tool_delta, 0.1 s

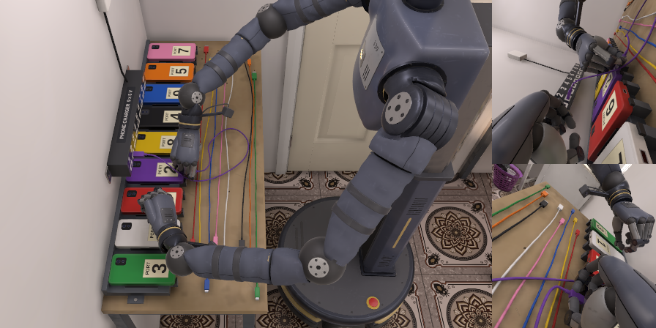R -149 1126 761, -6 99 -12, -9 -12 -99, 0, tips 17 36 106, 19 57 108, 7 45 62, -10 43 56, -22 42 51. L -245 1064 617, -63 64 44, -5 53 -85, 1, tips 17 -35 106, 18 -58 108, 6 -43 74, -10 -40 66, -21 -39 59. Base. Camera 1144, 0 82 58, 100 0 0

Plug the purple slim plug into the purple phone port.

R497501500500498500499t502510495i501490494m500500500r500500500l500500500 L500500500500500500499t500500500i500500500m500500500r500500500l500500500 B500500500
